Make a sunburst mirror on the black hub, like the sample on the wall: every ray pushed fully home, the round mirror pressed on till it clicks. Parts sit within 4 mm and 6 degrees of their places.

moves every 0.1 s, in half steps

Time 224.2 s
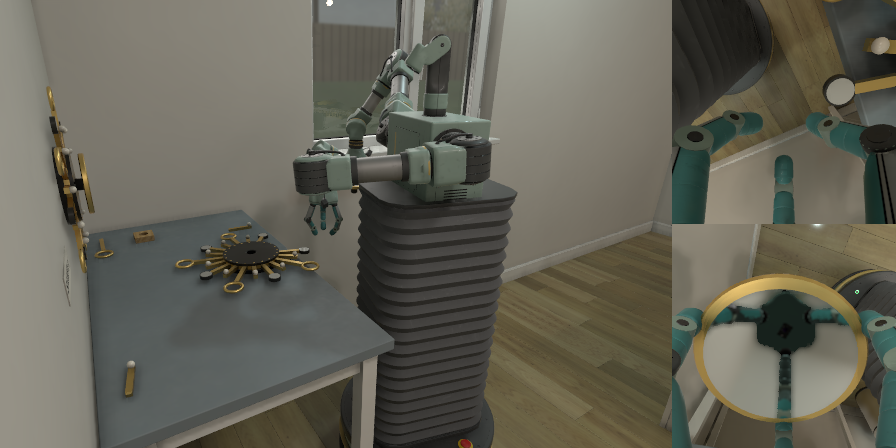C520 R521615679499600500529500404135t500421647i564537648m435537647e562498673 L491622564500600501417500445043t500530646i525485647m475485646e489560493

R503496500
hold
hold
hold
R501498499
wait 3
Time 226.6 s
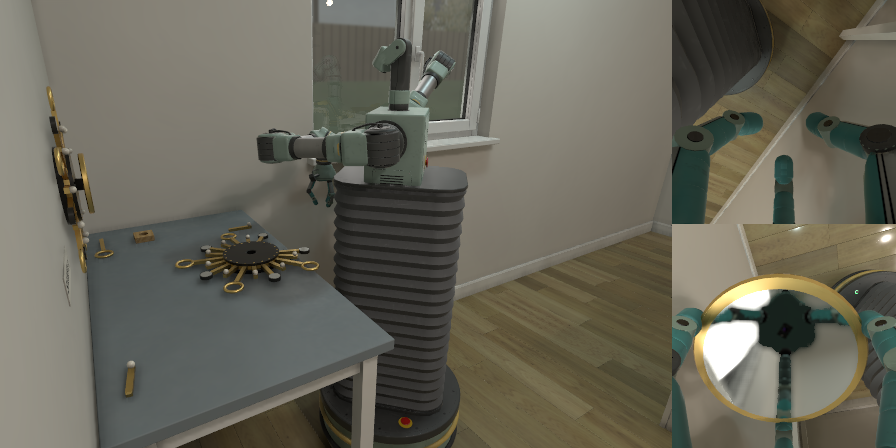C520 R573615723500600500477500403135t500421647i564537648m435537647e605498696 L490622638500600500400500494044t500530646i525485647m475485646e452560577

B507500489
B515502477
B526503461
B535503447
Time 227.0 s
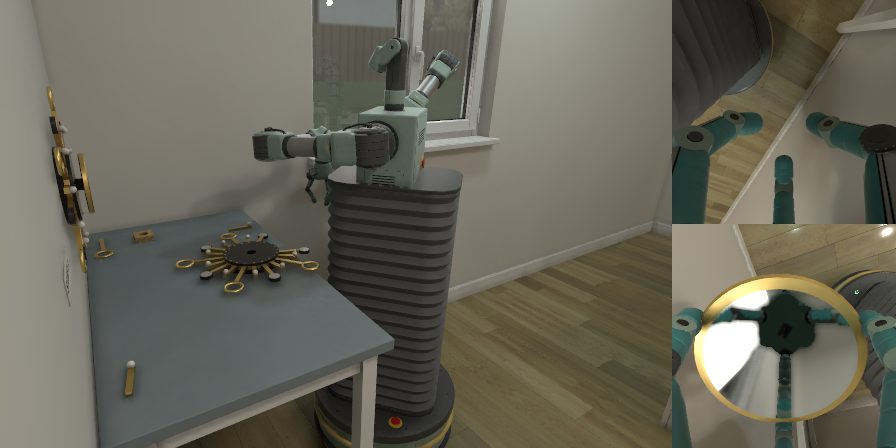C520 R577614721499600500469500405135t500421647i564537648m435537647e606498694 L487622643500600501400500502044t500530646i525485647m475485646e446560585

B543503436
B548503428
B552503423
B552503421
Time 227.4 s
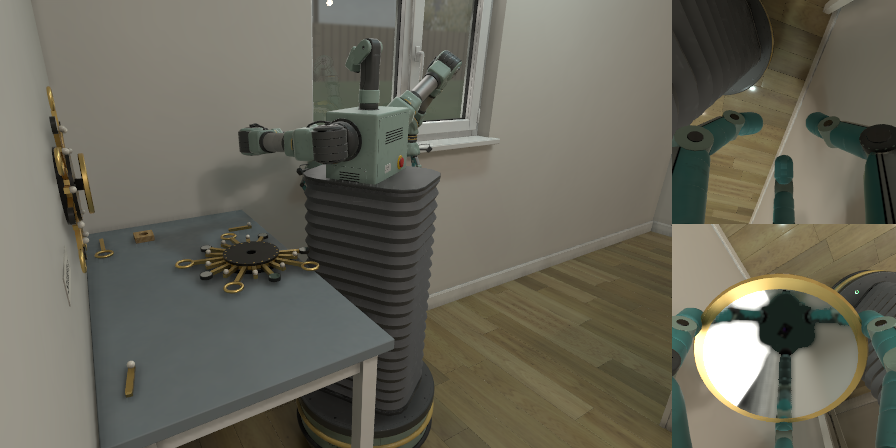C520 R584615719500600500451500413135t500421647i564537648m435537647e608499686 L481622661500600501402500522044t500530646i525485647m475485646e430560610

B551503423
B547502429
B541502438
B533502449
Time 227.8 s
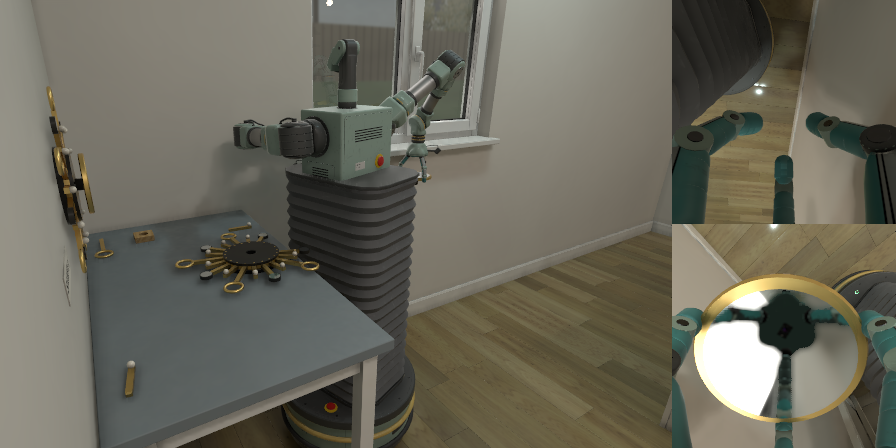C520 R592615715500600500435500424135t500421647i564537648m435537647e609498677 L479623678501600500408500540044t500530646i525485647m475485646e419560639

B524502463
B514502478
hold
hold
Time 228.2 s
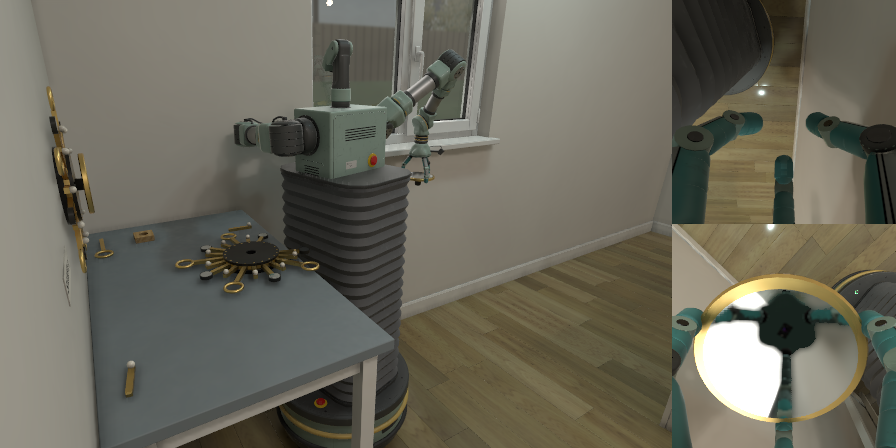C520 R594615713500600500431500428135t500421647i564537648m435537647e609498674 L479622682500600500411500545044t500530646i525485647m475485646e417560650

hold
hold
hold
hold
